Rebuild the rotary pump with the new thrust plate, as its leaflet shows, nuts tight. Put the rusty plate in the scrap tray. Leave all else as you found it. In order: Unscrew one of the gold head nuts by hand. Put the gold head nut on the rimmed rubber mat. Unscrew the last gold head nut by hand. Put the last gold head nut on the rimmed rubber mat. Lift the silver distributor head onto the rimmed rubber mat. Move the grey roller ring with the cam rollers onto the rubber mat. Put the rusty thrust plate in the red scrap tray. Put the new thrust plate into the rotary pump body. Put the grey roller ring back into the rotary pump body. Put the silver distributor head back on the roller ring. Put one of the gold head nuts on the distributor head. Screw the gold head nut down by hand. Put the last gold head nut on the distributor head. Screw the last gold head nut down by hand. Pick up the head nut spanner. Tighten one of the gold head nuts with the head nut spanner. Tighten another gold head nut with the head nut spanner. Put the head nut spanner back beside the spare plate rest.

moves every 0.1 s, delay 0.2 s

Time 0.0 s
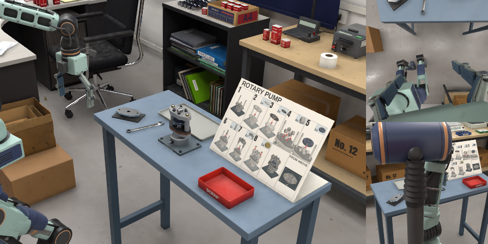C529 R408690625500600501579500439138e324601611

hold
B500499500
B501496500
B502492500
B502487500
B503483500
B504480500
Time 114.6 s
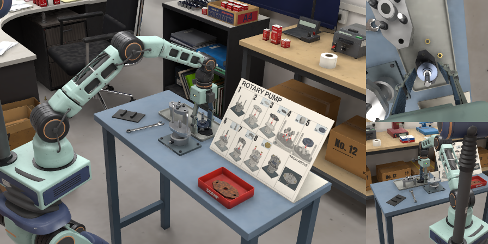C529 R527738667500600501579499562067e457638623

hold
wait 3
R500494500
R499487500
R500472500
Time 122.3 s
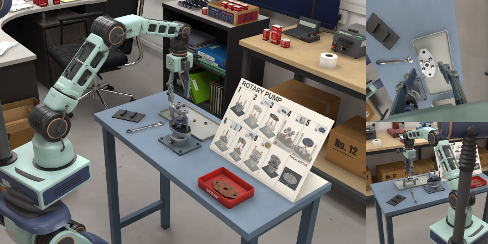C529 R502714689500600500579500562071e441627628

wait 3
R500500500
hold
hold
R500508500
R500517499
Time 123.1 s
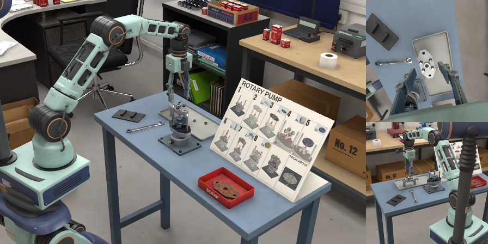C529 R502714689500600501579499562071e441627628

R500525499
R500527500500501500500
R500522500
R500514500
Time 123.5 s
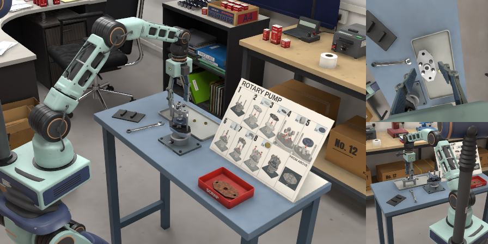C529 R502721689500600501579499562071e442628629

R500506499
R500502500
hold
R500499500500500500471
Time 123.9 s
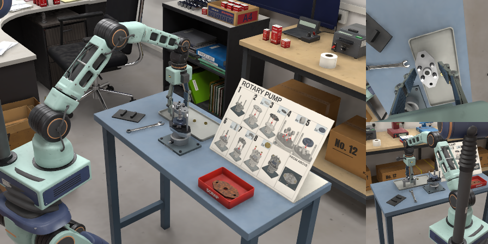C529 R502728689500600501579499561071e444630630

hold
R500500500
hold
hold
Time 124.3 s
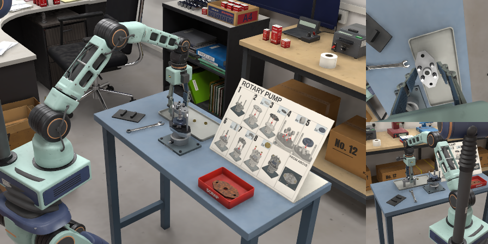C529 R502728689500600501579499561058e444630630

hold
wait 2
R500495500
R500486499
R503466494
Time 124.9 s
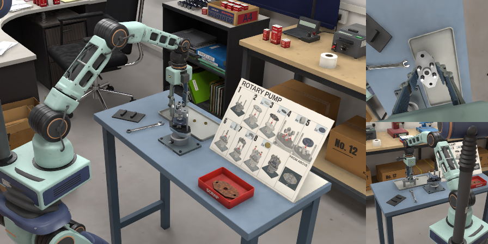C529 R502727689500600501579499561054e444630630

R505449485
R509443474
R513444464
R514446460
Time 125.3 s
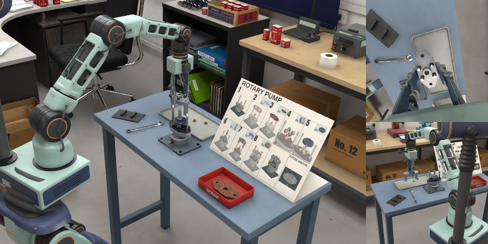C529 R504711685500600501579499561053e441626626

R514446459
R512448459
R508454457
R494482457
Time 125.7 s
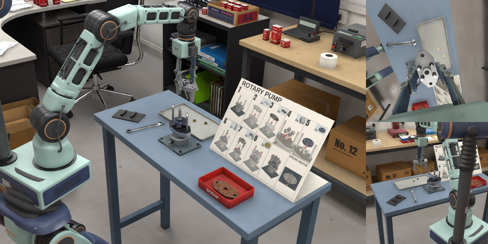C529 R509688667500600501579499561054e438618616

R480511459
R479520471
R486514482
R494506493
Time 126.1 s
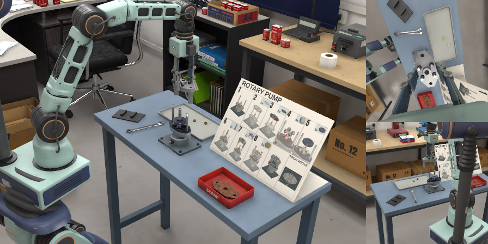C529 R505684649500600501579499561053e430611605

hold
hold
hold
hold
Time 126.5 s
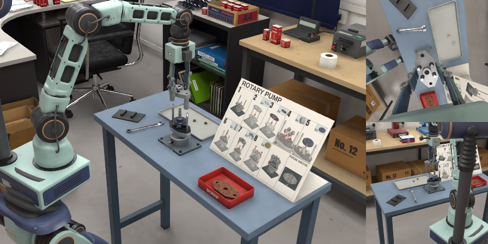C529 R502687646500600501579499561053e426608603

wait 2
R501500495
R502500490
R502501487
R502502487500499500500
R501504492
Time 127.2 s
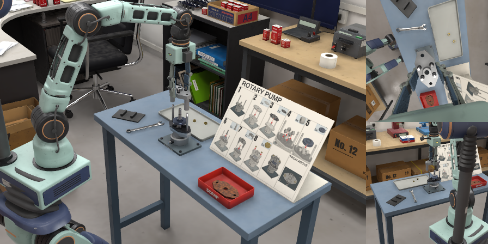C529 R503687644500600501579500561053e426608602

R500505498
R499505500
R499504500
R500502500
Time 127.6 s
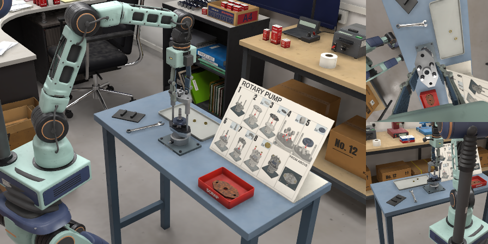C529 R503689641500600501579500562053e426608601

hold
hold
hold
R500506500
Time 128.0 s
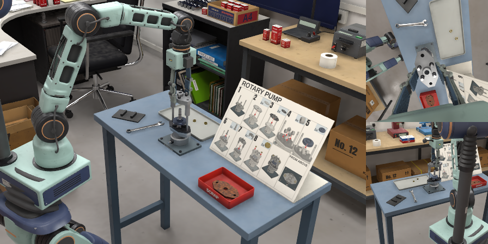C529 R503691641500600501579500562053e426608601

R500513500
R499520500
R499524500
R499525500
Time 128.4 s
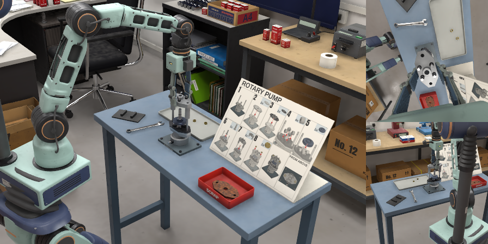C529 R503695641500600501579499561053e426608601

R500524500
R499518499
R499510500
R499504500
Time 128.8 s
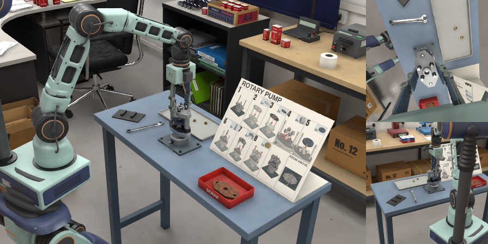C529 R503706641500600501579500561053e429609602

hold
hold
R500502499500500500516
hold
hold
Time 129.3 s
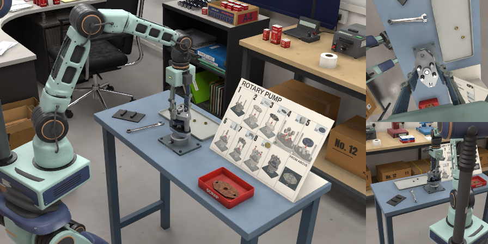C529 R503707641500600501579499561053e429609602

R500500500
hold
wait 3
R500495500
R500489500
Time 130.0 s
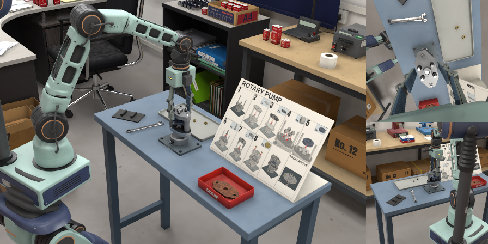C529 R503708641500600501579499561070e429609602

R500479500
R501470503
R507467518500498500500
R513471535500496501460
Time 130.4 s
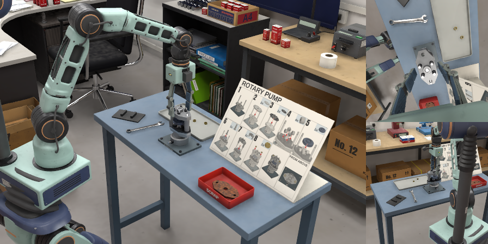C529 R503703641500600501579499561070e428609602

R517493547499494501460
R519515551500493500460
R516536547500493500460
R513549541501493500500
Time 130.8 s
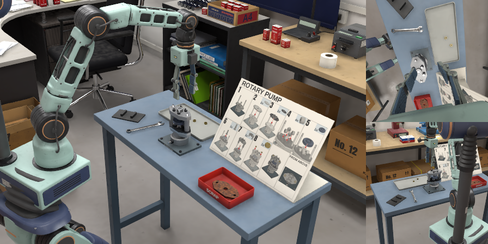C529 R508692654500600500575500566063e434613608

R513554536501493499500
R513554534501493499500
R511552534501493499500
R510548531501494499500
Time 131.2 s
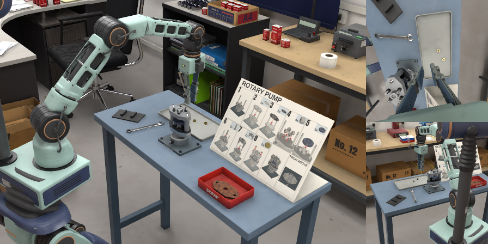C529 R515710672499600500568500573023e446626620

R508535522501496499500
R505522513
R502510506
R501503502
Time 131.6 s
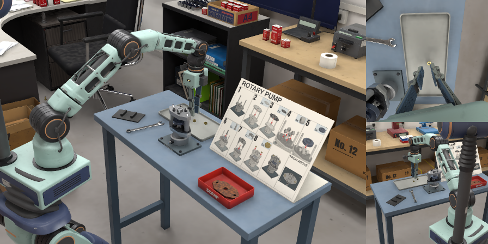C529 R519730684499600500561500579023e455640629

hold
hold
hold
hold
hold
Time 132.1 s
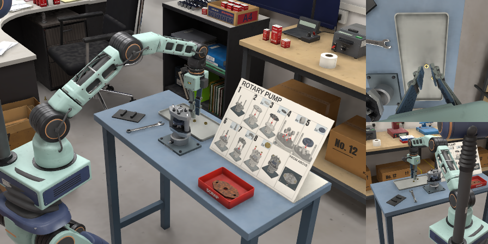C529 R520732686500600501561499579023e455641630

R499509499
R499517498
R500518498
R500513499
R500506500
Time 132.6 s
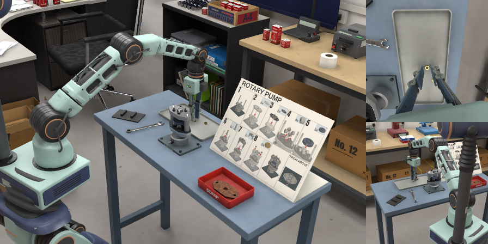C529 R520737685500600501561499579023e456642630

hold
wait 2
R500501500500500500484
hold
hold
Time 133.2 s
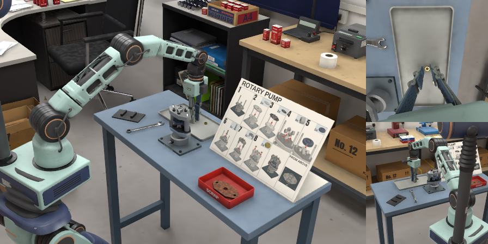C529 R520739685500600501561499579023e456643630

hold
hold
hold
hold
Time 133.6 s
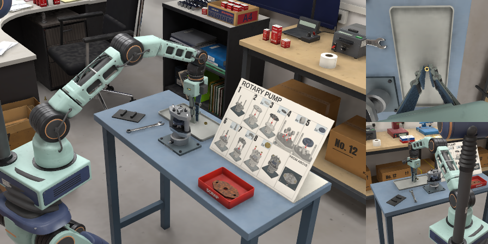C529 R520739685500600501561499579013e456643630

hold
R500495500
R499486499500499500500
R494469496500495500500e490484496
R488456490500490500500
R477451482500481500500
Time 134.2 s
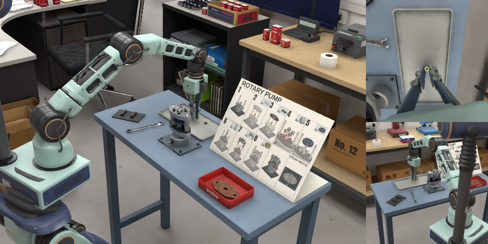C529 R519734685500600501560499580013e455642630

R469453475499473501500
R465454472499470501500
R464454471499469501500
R465456469499469501500
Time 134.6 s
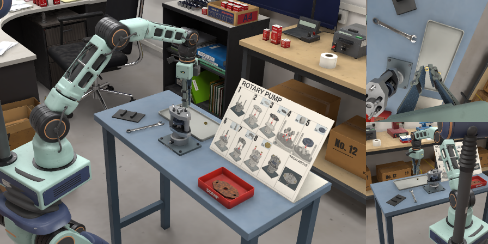C529 R508714676501600501532499595013e446626621

R468461466499468501500
R480479459499468501500
R493498455499470501500
R501507464500479501500
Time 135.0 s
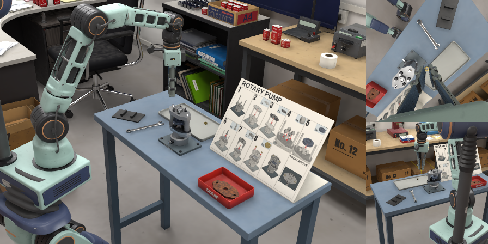C529 R494696662501600501485499599013e430611606

R502506479500490501500
R501503491
hold
R500500499
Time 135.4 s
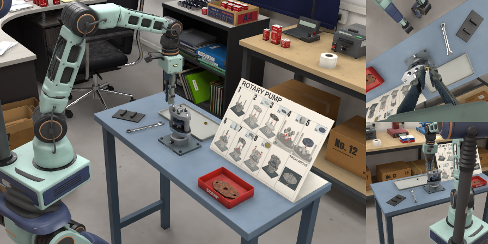C529 R493698649500600501460499592013e425607598

hold
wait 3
R503501501
R506502502
R507504502
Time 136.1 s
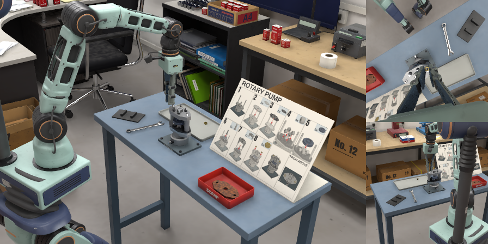C529 R493698649500600501460499592013e425607598

R506505502
R504505502500500499500
R502505501
R500505500
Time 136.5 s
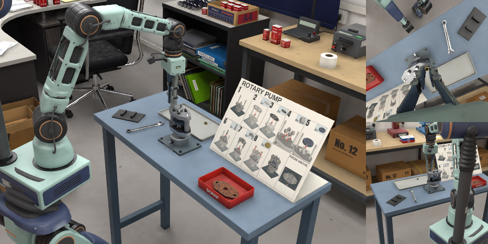C529 R496700649500600501460499592013e427608599

R500504500
hold
hold
R500502499500525500500
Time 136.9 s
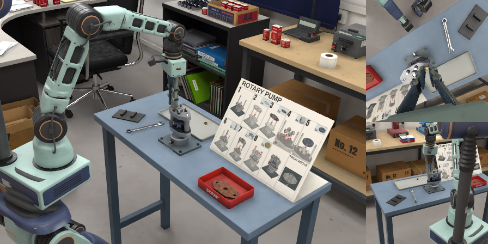C529 R496701650501600501460500592013e428608600

R500501499500550501500
R500501499499559501500
R500501499499559501500
R499501499500558500500
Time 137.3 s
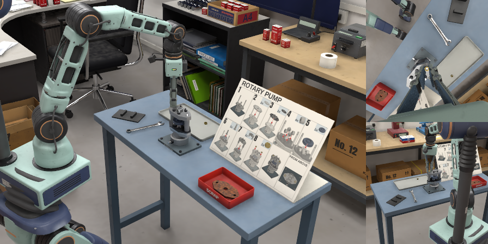C529 R497701650500600501507499600013e427608600

R499501499500559500500
R499501499499559501500
R499502499499559501500
R499502499499558501500
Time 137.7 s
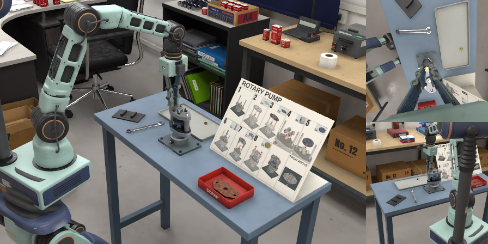C529 R496701650501600501582499557013e425608603

R499502499500559500500
R499502499500559500500
R499502499500559501500
R499502500500559501500
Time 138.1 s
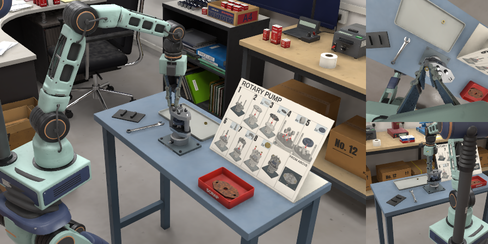C529 R496701650501600501596499471013e424608605

R499502500499559501500
R499502500499559501500
R499502500500558501500
R499502500500559500500
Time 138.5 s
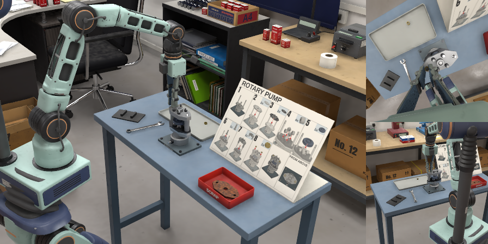C529 R496701650500600501537500407013e422608608

R499502500500558500500
R499502500500558501500
R499502500500558501500
R499502500500559500500
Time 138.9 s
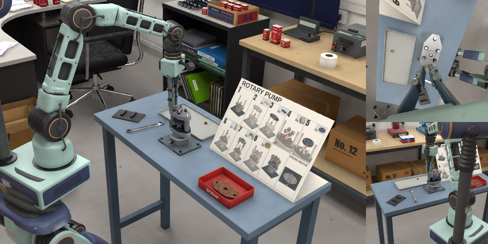C529 R496701650501600501451501413013e421608610

R499502499500559500500
R499502499500559501500
R499501499499555501500
R499501499499534501500
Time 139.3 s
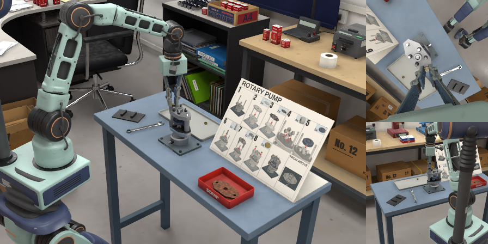C529 R496702650501600501401501484013e419609613

hold
R499501499500502500500
hold
hold
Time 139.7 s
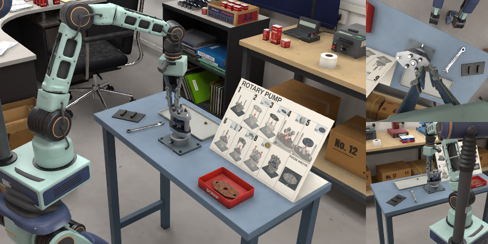C529 R496702650501600501403500525013e419609615

R499501499500498501510
R499500499499493501507
R500500500499473500500
R501500501500453500500
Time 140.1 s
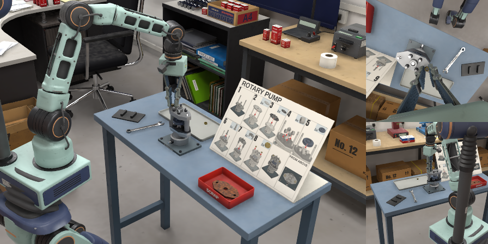C529 R496702650500600501403500524017e419609615

R500500500501443500500
R500500500501442500500
R500500500500442500500
R500500500500442500500
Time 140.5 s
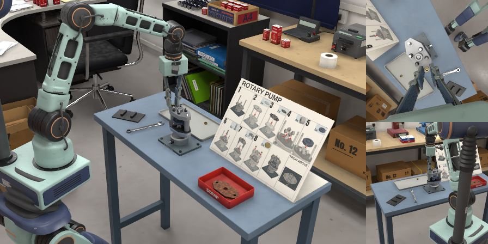C529 R496702650500600501410501455020e420609613

R500500500500442500500
R500500500500443500500
R500500500500442500500
R500500500500442500500
